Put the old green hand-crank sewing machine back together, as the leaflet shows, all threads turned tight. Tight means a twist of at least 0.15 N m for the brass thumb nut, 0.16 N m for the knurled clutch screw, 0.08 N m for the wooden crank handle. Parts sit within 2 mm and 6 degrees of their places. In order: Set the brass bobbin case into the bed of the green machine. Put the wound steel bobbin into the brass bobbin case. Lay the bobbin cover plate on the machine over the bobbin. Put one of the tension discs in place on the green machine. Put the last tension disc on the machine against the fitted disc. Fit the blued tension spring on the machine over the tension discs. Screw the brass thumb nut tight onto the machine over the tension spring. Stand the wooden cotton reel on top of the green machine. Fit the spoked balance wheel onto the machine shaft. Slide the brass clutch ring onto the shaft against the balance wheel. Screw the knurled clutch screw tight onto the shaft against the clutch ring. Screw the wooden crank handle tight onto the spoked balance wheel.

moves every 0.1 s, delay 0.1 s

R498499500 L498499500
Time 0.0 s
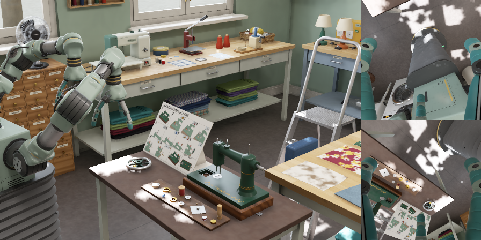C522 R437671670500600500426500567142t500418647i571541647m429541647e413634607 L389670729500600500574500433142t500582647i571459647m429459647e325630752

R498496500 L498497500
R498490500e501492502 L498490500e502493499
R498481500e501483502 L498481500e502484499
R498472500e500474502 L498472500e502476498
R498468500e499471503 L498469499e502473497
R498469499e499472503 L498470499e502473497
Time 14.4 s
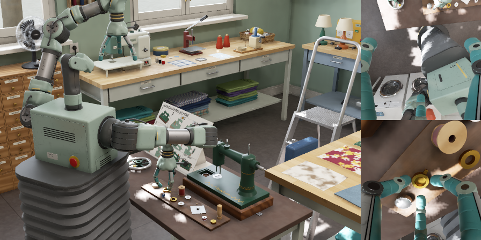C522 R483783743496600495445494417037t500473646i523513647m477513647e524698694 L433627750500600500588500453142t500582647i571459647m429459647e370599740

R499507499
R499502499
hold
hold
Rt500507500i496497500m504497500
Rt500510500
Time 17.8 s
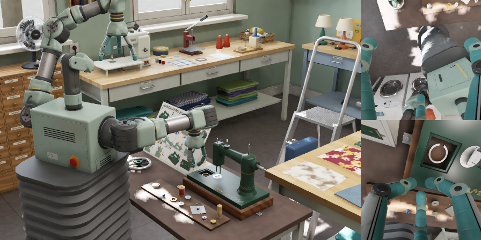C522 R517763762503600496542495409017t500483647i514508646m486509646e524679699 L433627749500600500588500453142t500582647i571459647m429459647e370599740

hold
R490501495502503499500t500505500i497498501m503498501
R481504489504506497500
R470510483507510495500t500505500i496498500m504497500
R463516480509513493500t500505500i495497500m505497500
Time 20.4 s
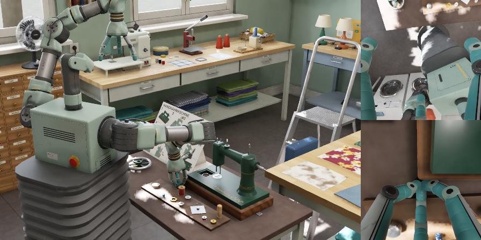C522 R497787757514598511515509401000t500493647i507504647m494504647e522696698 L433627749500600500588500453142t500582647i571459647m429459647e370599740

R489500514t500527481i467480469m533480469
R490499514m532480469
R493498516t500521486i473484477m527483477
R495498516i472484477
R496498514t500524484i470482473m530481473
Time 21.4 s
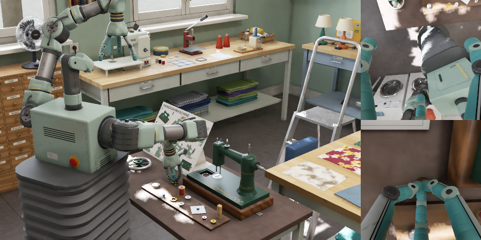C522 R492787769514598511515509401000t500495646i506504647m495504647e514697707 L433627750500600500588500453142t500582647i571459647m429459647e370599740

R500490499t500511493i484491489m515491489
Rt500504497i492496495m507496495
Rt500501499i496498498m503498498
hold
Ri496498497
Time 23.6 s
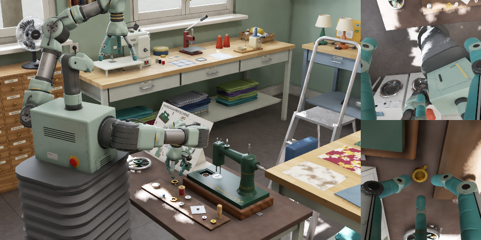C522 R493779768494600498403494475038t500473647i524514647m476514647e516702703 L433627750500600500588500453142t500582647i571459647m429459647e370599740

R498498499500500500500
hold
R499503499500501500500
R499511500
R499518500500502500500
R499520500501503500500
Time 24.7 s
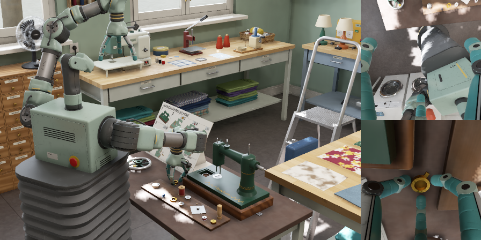C522 R493789768494600499402494479038t500473647i524513647m477514647e514708704 L433627750500600500588500453142t500582647i571459647m429459647e370599740

hold
Rt500504500i496498500m504497500
Rt500505500i491495500m505497500
Rt500505500i496498500m505497500
Rt500505500i495497500m505497500
Rt500505498i494496497m506496497
Rt500514494i481489490m518489490
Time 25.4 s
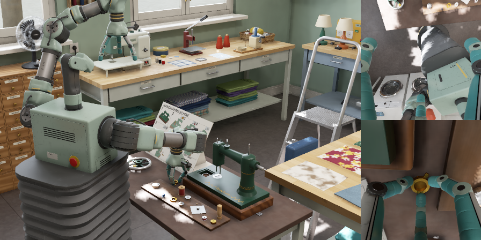C522 R492789768495600499402494479028t500477647i519511647m481511648e514708704 L433627750500600500588500453142t500582647i571459647m429459647e370599740

Rt500520490i474485484m525486484
Rt500518491i476487486m522488487
R499500499t500512494i481490488
R499496499t500513493i480489487m519490488
R499491499t500514493i479488487m520489488
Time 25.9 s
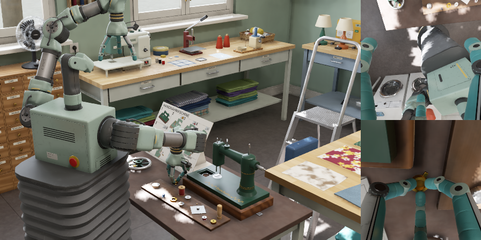C522 R492788768495600499402495479017t500483644i514508645m485508645e514708704 L433627749500600500588500453142t500582647i571459647m429459647e370599740

R499482499i478488486m521489487
R499476499i479488486
R499480499
Rm520489487
R499496498i479489486
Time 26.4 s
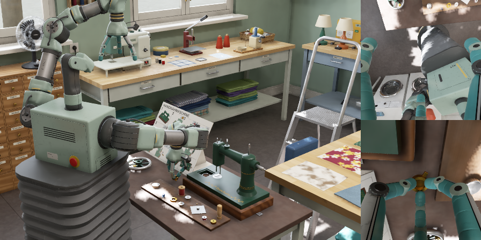C522 R492782768495600499402495479017t500483645i514507645m485507645e515704703 L433627749500600500588500453142t500582647i571459647m429459647e370599740

R499498499
hold
R500497500500498500500t500514493i480489487m520490488
R503491502501489500500
R507484505501479499500
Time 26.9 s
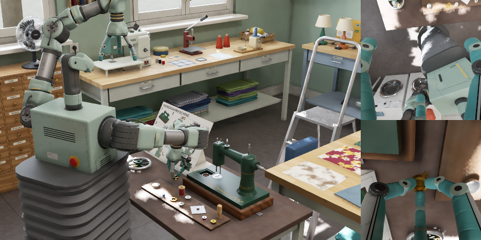C522 R493781768494600499403494478017t500483645i514507645m485507645e516704703 L433627750500600500588500453142t500582647i571459647m429459647e370599740

R510479507501471499500
R510478508501468499500
R512479506501467499500
R514480504500467499500
R516483501500467499500m519490488
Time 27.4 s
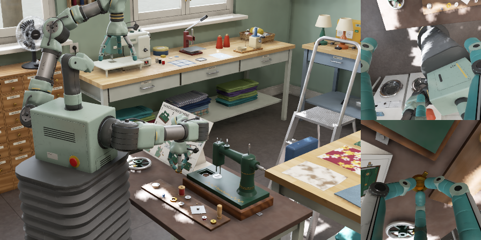C522 R498773771496600498421496438017t500483645i515507646m485507645e516697706 L433627750500600500588500453142t500582647i571459647m429459647e370599740

R517484500500467499500t500513493
R518486497500467499500t500516492i478488485m521489486
R519486496500468500500t500518490i475487483m524487484
R520488494500468500500t500516492i478488485m521489486
R520488494500467500500t500518490i475487482m524487483
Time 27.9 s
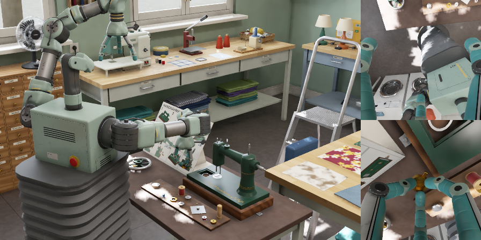C522 R506767771498600497460496408017t500483645i515507646m485507645e518690705 L433627750500600500588500453142t500582647i571459647m429459647e370599740

R520489494500467499500t500520489i473485480m526486481
R520489495500467499500
R520492494499467499500
R520494495499467500500t500518490i475487483m524487484
R520497494499467500500t500520489i473486480m526486481
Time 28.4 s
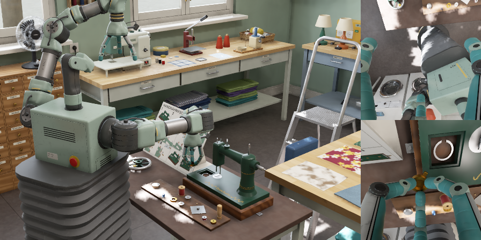C522 R515763768501600496509496401017t500483645i515507646m485508645e520685703 L433627749500600500588500453142t500582647i571459647m429459647e370599740

R519500495499467500500
R520503494499467499500
R520506495499469499500
R521510496499477500500
R519513498499487500500t500517490i476487483m523487484
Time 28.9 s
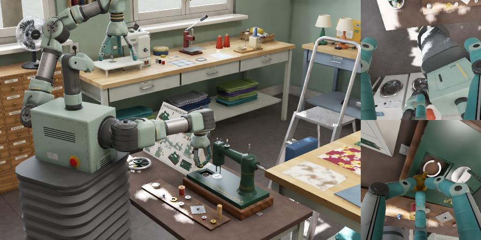C522 R525765766503600495555494417017t500483645i515507646m485508645e522684701 L433627749500600500588500453142t500582647i571459647m429459647e370599740

R512510499500494500500t500513493i481490488m518490489
R505504499
Rm519490488
Rt500514493i480490487
hold
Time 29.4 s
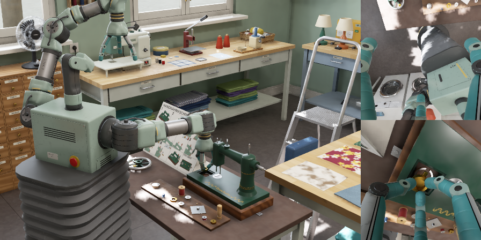C522 R529769766503600495562494421017t500483645i515507646m485508645e521686702 L433627750500600500588500453142t500582647i571459647m429459647e370599740

hold
hold
R502505497
R505512494500501500500
R505517493
R502517496
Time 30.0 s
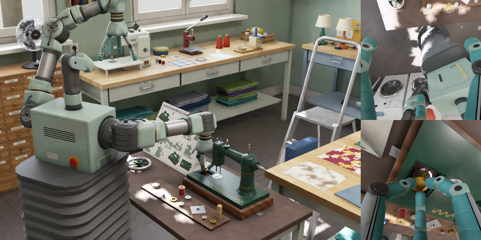C522 R530771765503600495561494421017t500483645i515507646m485508645e521687701 L433627750500600500588500453142t500582647i571459647m429459647e370599740

R500514498
R499509499
hold
hold
R499499499t500514492i479489486m520489487
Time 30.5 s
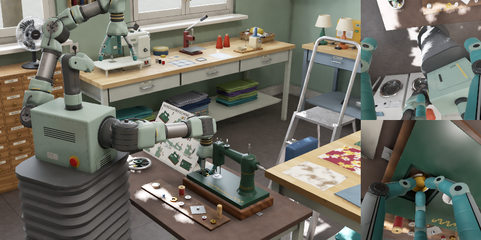C522 R531777764503600495561494421017t500483645i515508646m485508645e521691702 L433627750500600500588500453142t500582647i571459647m429459647e370599740

Rt500513493i480490487m519490488
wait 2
Rt500509496i486493492m514493492
Rt500501500i497499498m503499498
Rt500495502i504503501m496503501
Rt500494502i506504501m494504502
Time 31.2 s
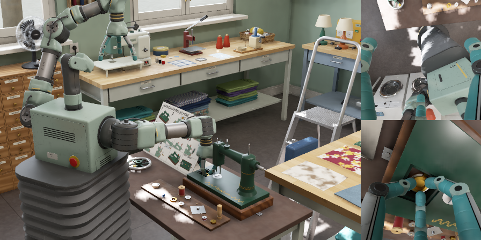C522 R531777764503600495561494421018t500483645i515508646m485508645e520691702 L433627749500600500588500453142t500582647i571459647m429459647e370599740

Rt500493502i507505501m494504502
Rt500493502i504503501m497502501
Rt500493502i504502501m497502501
Rt500493502
R498496499t500492502i505502502
R497490499m496502501
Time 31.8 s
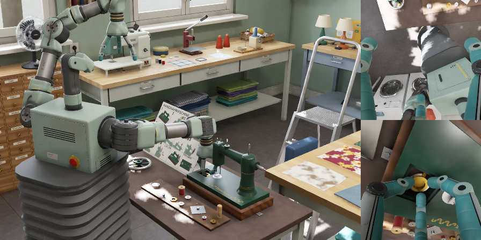C522 R531776764503600495561494421025t500479646i518511645m482511646e521691702 L433627749500600500588500453142t500582647i571459647m429459647e370599740

R493481499i505502502
R487473498t500493502
R473468491500498500500t500498501i500499500m500499500
R461469482500495500500t500503500i498499500m501499500
R461480464500491500500t500505499i498499499
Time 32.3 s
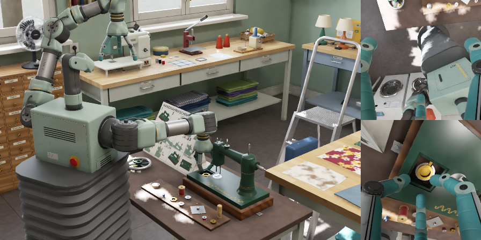C522 R526768763504600495562494422036t500472648i522512647m479512647e523686699 L433627750500600500588500453142t500582647i571459647m429459647e370599740

R469494448500487500500
R485505436500485500500
R497509431500485501500
R505510429499487501500
R508510428499487501500
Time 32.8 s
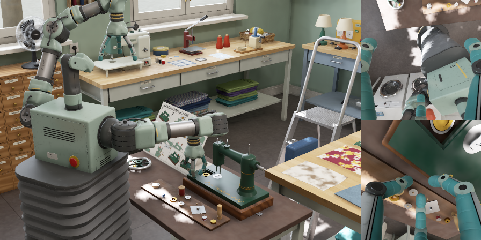C522 R517767739505600497576494435031t500476647i520511647m480512647e533680682 L433627749500600500588500453142t500582647i571459647m429459647e370599740

R509510429499487500500
R509510430500487500500
R508510430500487500500
R508510430500487500500
R508510432499488500500
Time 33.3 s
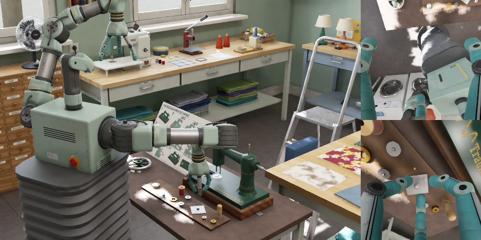C522 R521771711505600498586494450031t500476647i520511647m480512647e539681653 L433627749500600500588500453142t500582647i571459647m429459647e370599740

R508509435499489500500
R506507446499491500500
R504505459500493500500
R502502476
R500500489500498500500
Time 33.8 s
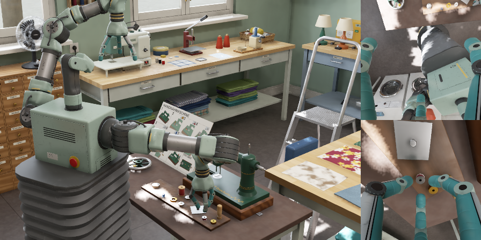C522 R524776684505600498593494465031t500476647i520511647m480512647e537682627 L433627749500600500588500453142t500582647i571459647m429459647e370599740

hold
hold
hold
R499498499
hold
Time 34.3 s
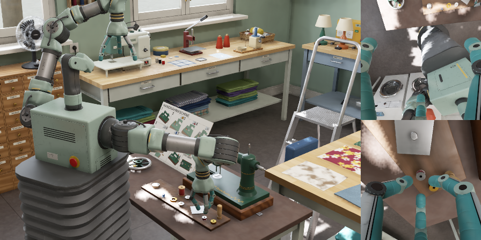C522 R524776683505600498594495466031t500476647i520511647m480512647e537682624 L433627750500600500588500453142t500582647i571459647m429459647e370599740

R499503499t500503499i497499499m504498499
R500511499t500508497i490495496m511494495
R500518500t500503499i496498499m505498498
R500520499t500508497i490494496m510494495
R499517499500500499500t500497502i504502503m495503503
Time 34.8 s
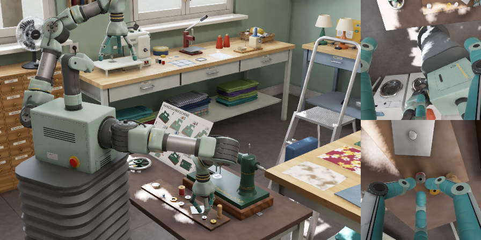C522 R524780682505600498594494466017t500482645i514508644m487508644e537683626 L433627749500600500588500453142t500582647i571459647m429459647e370599740

R499513499i504502502
R499507499
Rm497502501
hold
hold
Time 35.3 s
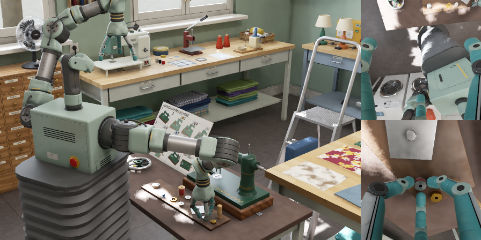C522 R525785682506600498594494466025t500479647i518510646m482511647e537685629 L433627749500600500588500453142t500582647i571459647m429459647e370599740

Rt500505500i497498500m504498500
Ri496498500m504497500
Rt500506500i496498500m504497500
Rt500506500i496498500m505497500
Rt500502500i496497500
Rt500510495i488493493m512493493
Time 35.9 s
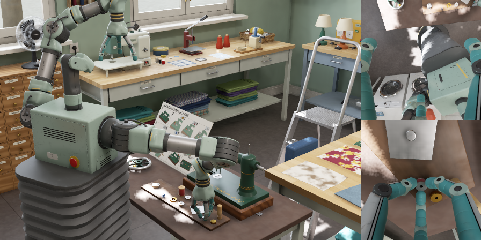C522 R525785682506600498594494466016t500484647i514509647m486508647e537685629 L433627749500600500588500453142t500582647i571459647m429459647e370599740

Rt500511494i486492492m513492492
Rt500506496i493496495m507496495
Rt500502499i496498498m504498498
R499496500i495497497m505498497
R498490500t500502499i494497496m506497496
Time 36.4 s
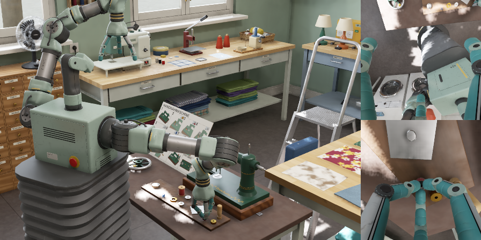C522 R525785682506600498594494466007t500490644i511506645m489506645e537685628 L433627749500600500588500453142t500582647i571459647m429459647e370599740

R498481504500501500500i493496496m508496496
R497473510500502500500t500504498i492496496m508496496
R494471527500506500500t500506497i491496495m509496495
R491472545500509500500i490495494m510495494
R488478561500511500500t500507496i489495493m511494493
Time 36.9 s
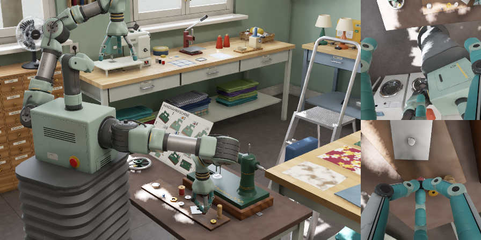C522 R524777686506600498593494463007t500489645i511505645m490505645e538683629 L433627749500600500588500453142t500582647i571459647m429459647e370599740

R487483568499511500500t500508496i488494493m512494493
R486486570500511500500t500509495i487494492m513493492e499496573
R486487570500511500500t500510495i486493492m514493491
R487487570501511500500t500511494i485492491m515492490
R487487570501511500500i484492490m516492490
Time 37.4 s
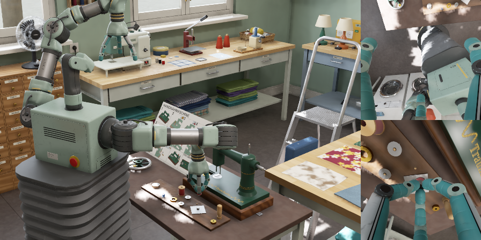C522 R520770715505600496585494448007t500489645i511505645m489505645e539681657 L433628750500600500588500453142t500582647i571459647m429459647e370599740

R486488570500511500500t500512493i483491489m517491489
R488488570500511500500t500513493i482491488m518491488
R496490569500512500500t500514492i481490487m519490487
R507492567501514500500t500515491i480490486m520490486
R522497560501515500500i479489485m521489485
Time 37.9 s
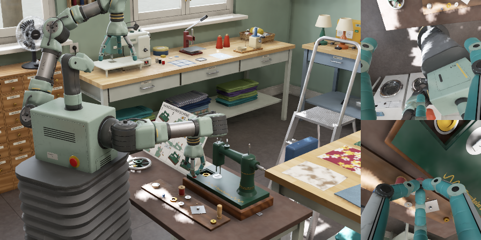C522 R516766746504600495575494434006t500489645i511505645m489505645e531681685 L433627750500600500588500453142t500582647i571459647m429459647e370599740

R533502550501515499500t500516490m522489484
R535509530501510499500i478488483m523488483
R530514512501505499500t500517489i477488483m524488482
R519512501t500518488i476487481m524487481
Rt500519488i475487481m525487480
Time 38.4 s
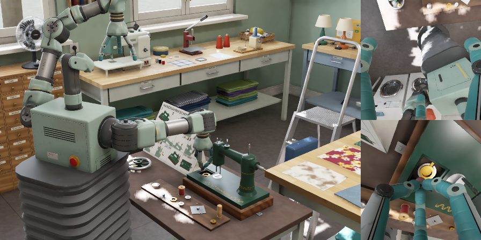C522 R528768765503600495562494422006t500489645i511505645m490505645e522686701 L433627750500600500588500453142t500582647i571459647m429459647e370599740

Rt500520487i474486479m526486479
hold
hold
R499507498
R500515498
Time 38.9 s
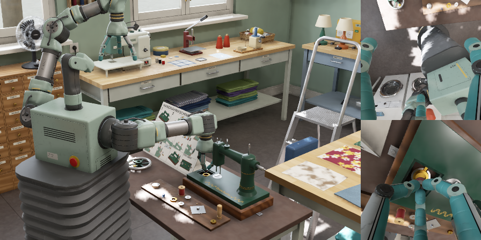C522 R531770765503600495562494422006t500490645i511505645m490505645e522687701 L433627749500600500588500453142t500582647i571459647m429459647e370599740

R500517498
R499512499
hold
R498501499
hold
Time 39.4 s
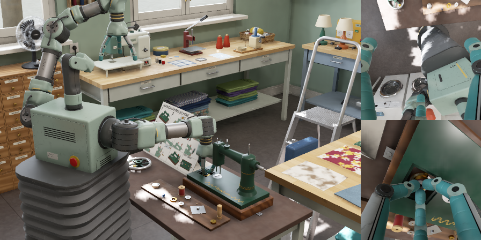C522 R531776765503600495562494422006t500490645i511505645m489505645e521691701 L433627750500600500588500453142t500582647i571459647m429459647e370599740

hold
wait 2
Rt500513492i480490486m520490486
Rt500501498i494498496m506498496
Rt500493501i504504501m495504501
Rt500491502i506505502m494505502
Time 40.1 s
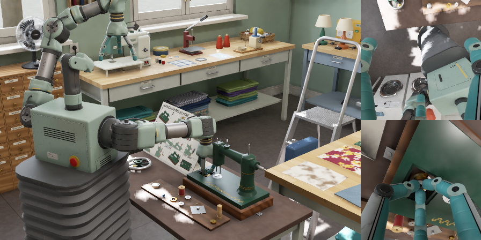C522 R531776765503600495562494422007t500489644i511505645m489505645e521691701 L433627750500600500588500453142t500582647i571459647m429459647e370599740

Rt500490503i507505503m492506503
R499497499m496503502
R499493499t500499501i502501501
R497487499
R491478498
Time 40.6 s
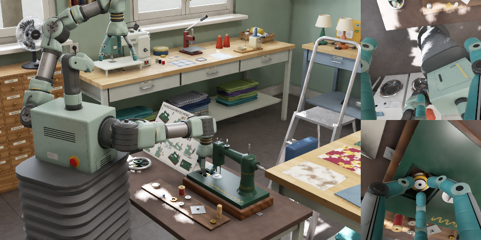C522 R531775765503600495562494422023t500480647i517510647m483510647e521691701 L433627749500600500588500453142t500582647i571459647m429459647e370599740

R483472496500501500500m500499500
R468472486500502500500
R456478472499504500500
R459491454500509500500i499499500
R471503439500513500500
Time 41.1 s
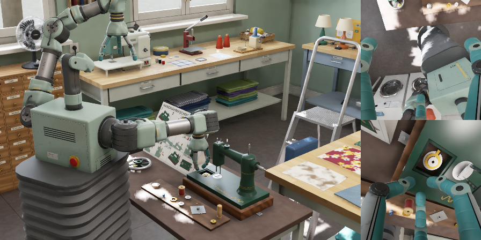C522 R520765759504600495559494420023t500480647i517510647m483509647e525684696 L433627750500600500588500453142t500582647i571459647m429459647e370599740

R487512429500517501500
R498514425499519501500
R504514425499520501500
R505514425499521500500
R504513426499520500500
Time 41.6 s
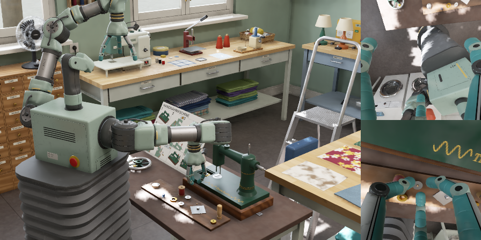C522 R516770728502600495536494407022t500480647i516509647m483509647e536685673 L433627749500600500588500453142t500582647i571459647m429459647e370599740

R504512430500519500500
R505510441500516500500
R505508455499513500500
R503504474499508500500
R501501488
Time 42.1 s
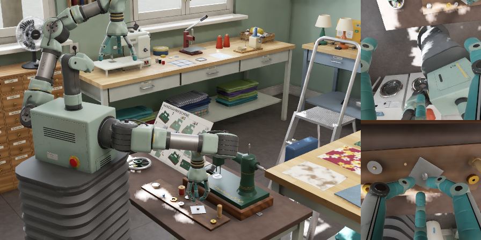C522 R518776702501600494512494401022t500480647i516509647m483509647e539687647 L433627749500600500588500453142t500582647i571459647m429459647e370599740

hold
hold
hold
R499507500t500502500m501500500
R499516500
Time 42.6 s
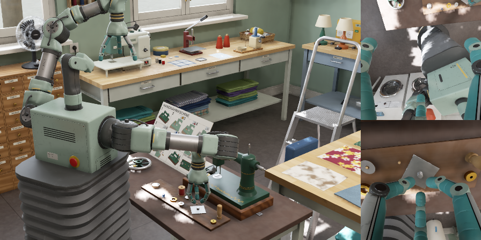C522 R518776701500600494510494401022t500480647i516509647m483509647e539687644 L433627750500600500588500453142t500582647i571459647m429459647e370599740

R499522500
R499521500
R499516500
R499511500501500500500
R499506499
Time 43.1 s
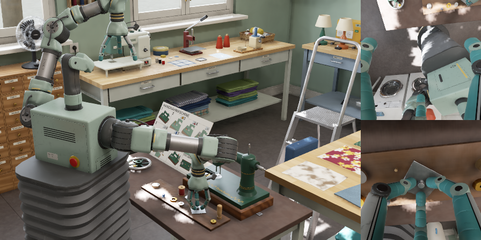C522 R518785701500600494510494401020t500482647i516509647m484509647e539691646 L433627750500600500588500453142t500582647i571459647m429459647e370599740

Rt500499500
hold
hold
Rt500497501
Rt500502501i495498500m504498500
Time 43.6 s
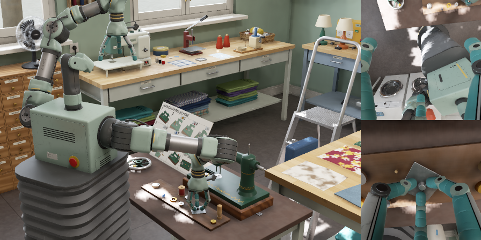C522 R518785701500600495510495401019t500484646i516509647m484509647e538692646 L433627749500600500588500453142t500582647i571459647m429459647e370599740

Rt500503501i495497500m505497500
Rt500504501i495497500m505497500
Rt500504500i495497499m505497499
Rt500505500i499499499m505497499
Rt500505500m501500499
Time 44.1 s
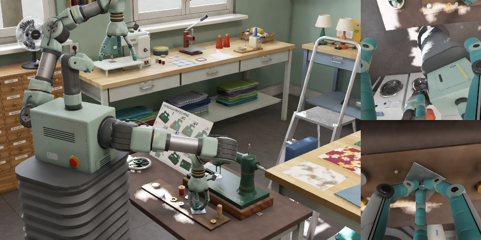C522 R518785701500600495510495401009t500488646i512507647m488506647e538692646 L433627749500600500588500453142t500582647i571459647m429459647e370599740

Rt500499500i498499499m502499499
Rt500502498i492496496m506497496
Rt500504497i488494494m511494494
Ri489495495m510495495
Ri491495496
hold
R499499498
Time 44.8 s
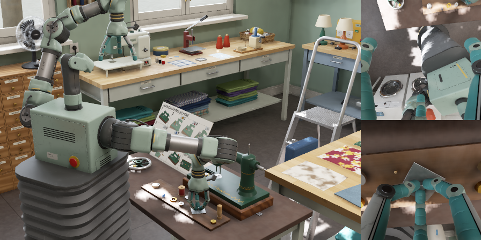C522 R518786701500600495510495401007t500490646i511506646m489505646e538692646 L433627749500600500588500453142t500582647i571459647m429459647e370599740

R499496499
R498490499
R497480501500499500500
R496470507500498500500
R491464521500494500500
R488462536500490499500e500484535
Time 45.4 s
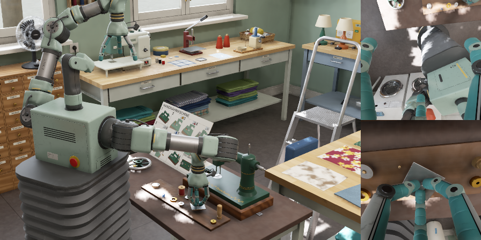C522 R518779702500600495511495401007t500490646i511505647m489505646e539690645 L433627749500600500588500453142t500582647i571459647m429459647e370599740

R487467552500486499500
R491473562499484499500i490496495
R494479567499483500500
R495482569500483500500
R496483568500483500500
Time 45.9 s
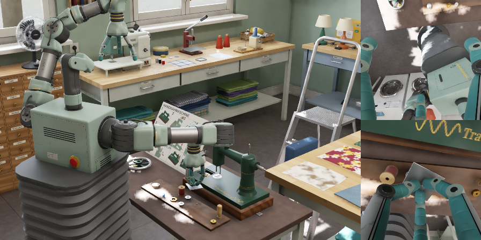C522 R515767727502600494533494406007t500490646i511506647m489505646e538684666 L433627750500600500588500453142t500582647i571459647m429459647e370599740

R497484568500483500500
R503487568500483500500
R511494565501484499500
R525504556501487499500
R535514543501490499500
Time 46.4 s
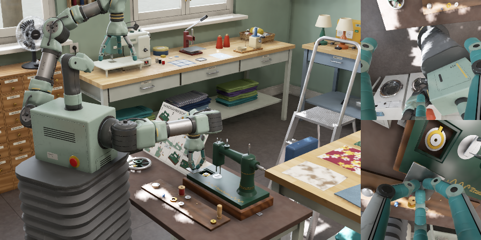C522 R517763756503600494555493417007t500490646i511506647m489505646e528681692 L433627750500600500588500453142t500582647i571459647m429459647e370599740

R537519527500494500500
R531518515
R519511506501499499500
hold
R501500499
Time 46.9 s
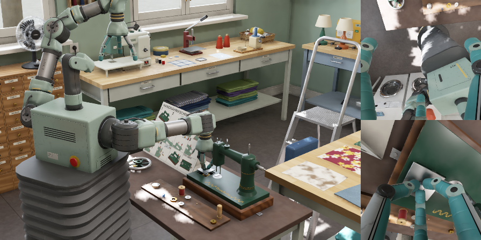C522 R531770767503600494561493421007t500490646i511506647m489505646e520688703 L433627750500600500588500453142t500582647i571459647m429459647e370599740

hold
hold
R498498496
R498498493
R499499493500501500500
